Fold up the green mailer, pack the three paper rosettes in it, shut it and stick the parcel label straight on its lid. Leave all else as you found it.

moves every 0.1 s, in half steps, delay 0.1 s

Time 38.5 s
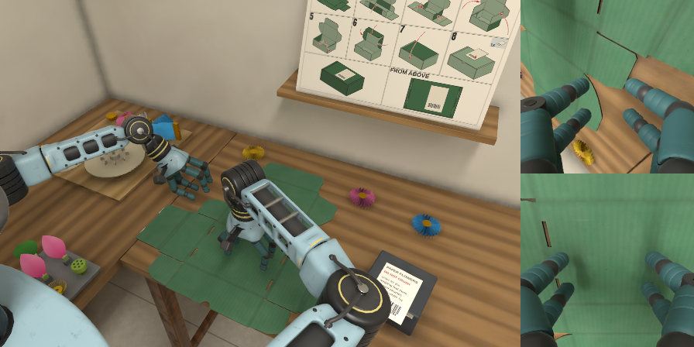C541 R488679384500600500411500545075t519454631i519545631m481545631r481455631e528628319 L454674435559580493420560509034t519525631i519474631m481474631r481526631e361628391

R500538500 L503516503500488497500
R500534497 L503512503500492497500
R500522497
R500522497500502500500
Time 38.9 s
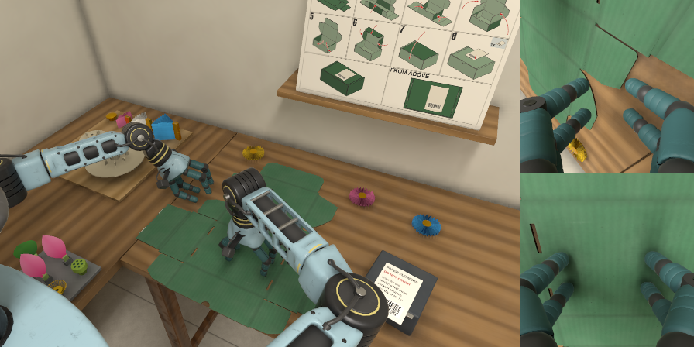C541 R488684385500600500411500545075t519454631i519545631m481545631r481454631e527630319 L454677436561579497421561504034t519525631i519474631m481474631r481526631e360630391

L503502500500498500500
hold
Rr500501500
Rt500501501
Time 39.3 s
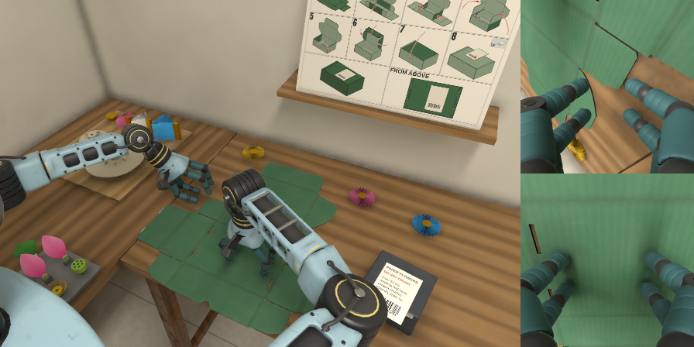C541 R488684385500600500411500545075t518454631i519545631m481545631r481454631e527630319 L454678436562579498421562503034t519525631i519474631m481474631r481526631e360630391

L503504500
Rr500501501 L504516499
Ri500502501 L513522494
Rm500502501 L522518489
L526508488
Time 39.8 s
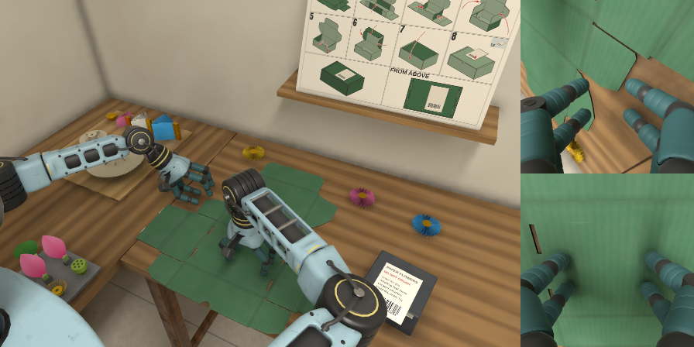C541 R488684385500600500411500545075t518454631i519545631m481545631r481454631e527630319 L455680436562579498421562503034t519525631i519474631m481474631r481526631e361631390

L519500492
Rt501501501 L512490495
Rr500502500 L510480494
Rm500503500 L512468495
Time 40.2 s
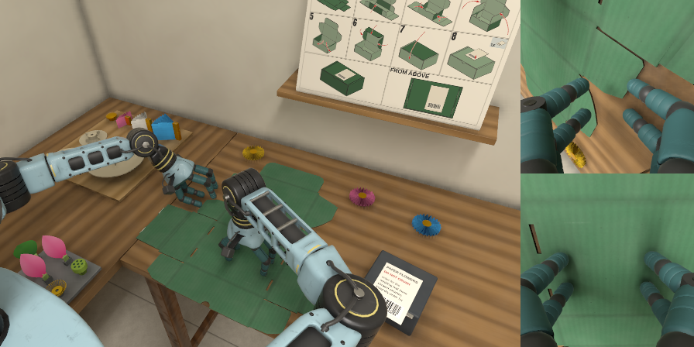C541 R488684385500600500411500545075t518454631i519544631m481545631r481454631e527630319 L457680435561579498421561503037t518528631i519474631m481474631r481525631e362631391

Rt501502500i500503500 L515458493t501495499
L519454489t501494499
Ri500504500 L527454485t501493499
Rm500503500 L534458481t501492499
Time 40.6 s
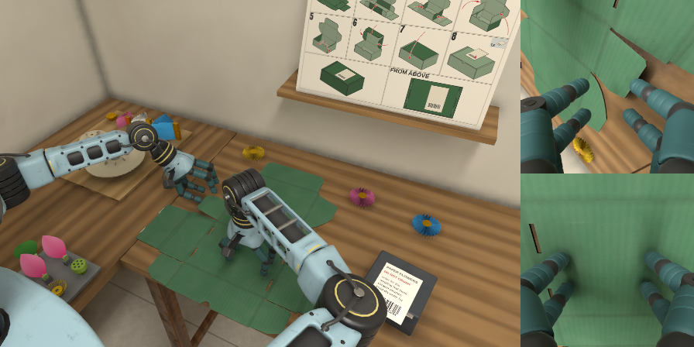C541 R488684385500600500411500545075t519454631i519545631m481545631r481454631e527630319 L458674434561579498421561503039t518530632i519474631m481474631r481526631e363629391

L540464479t501492499
Rt500502501m500504500 L519486492t501492499
L476522512t501495499
L450558527
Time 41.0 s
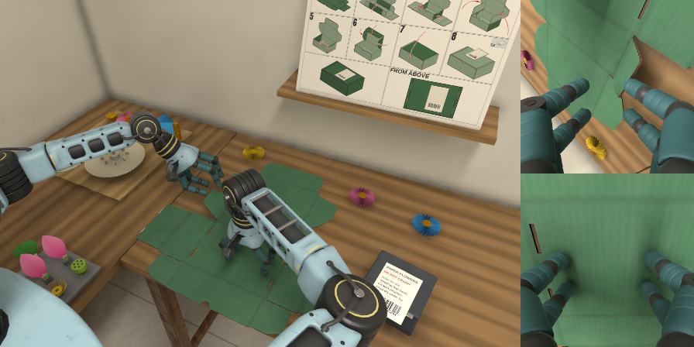C541 R488684385500600500411500545075t519454631i519545631m481545631r481455631e527630319 L463667432561579498421561503031t519522630i519474631m481474631r481526631e365626392

Rt501502501 L451582526t501501500
L478574511t500503501
L507548496t499504501
Rr500500501 L524514488500500497500t499504501
